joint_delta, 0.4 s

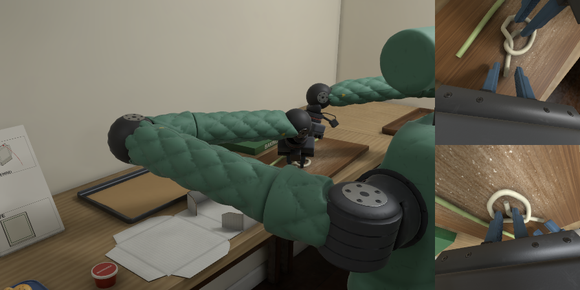R joints 116 67 -114 124 -75 68 -21, 643 -282 51, 8 30 -95, -96 27 0, 19. L joints 99 20 -94 124 -115 65 61, 594 -198 53, 36 -44 -82, -78 -63 0, 29. Torso joints 548. Camera -317 882 599, 73 -60 -32, -64 -77 -2

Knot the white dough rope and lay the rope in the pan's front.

R488498491504482483516500 L490490486494471502524500
